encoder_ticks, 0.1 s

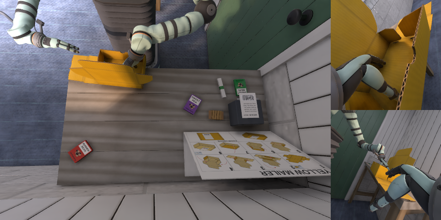R joints 2 32 6 95 139 -92 -39, 368 -234 784, -4 72 -69, 47 62 63, 81, tips 13 -11 103, 18 88 105, 3 90 105. L joints 50 35 -57 103 52 -69 51, 485 25 772, 3 -2 -100, -76 65 -4, 81, tips 12 12 103, 18 -89 104, 3 -89 105. Torso joints 214. Base. Camera 813 144 1500, -20 7 -98, 1 100 7
2068,2407,2112,3126,3629,1001,1599,81,13,-11,103,18,88,105,3,90,105,2621,2450,1398,3218,2645,1266,2623,81,12,12,103,18,-89,104,3,-89,105,214,0,0,2048

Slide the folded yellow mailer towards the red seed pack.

2057,2415,2121,3127,3614,960,1529,81,13,-11,104,18,88,105,3,90,105,2613,2448,1393,3205,2636,1286,2609,81,14,9,104,18,-89,104,5,-90,106,213,0,0,2048
